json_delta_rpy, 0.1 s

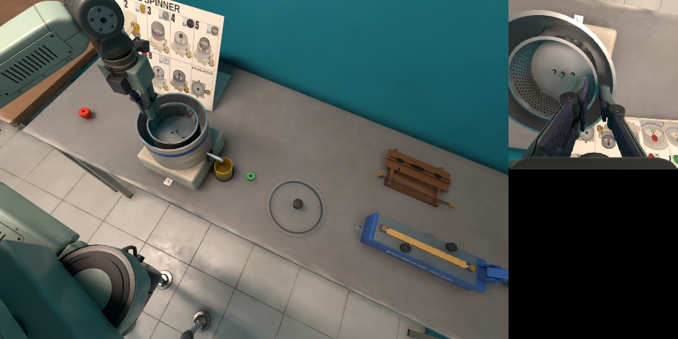R 520 288 221, 1 -1 -100, -43 90 -1, 15. Base. Camera 377 -144 726, 35 22 -91, 65 -76 7

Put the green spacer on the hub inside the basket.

{"arm": {"position": {"x": 5.3, "y": -13.1, "z": 7.7}, "rotation": {"roll": 0.2, "pitch": 0.1, "yaw": 2.9}}}
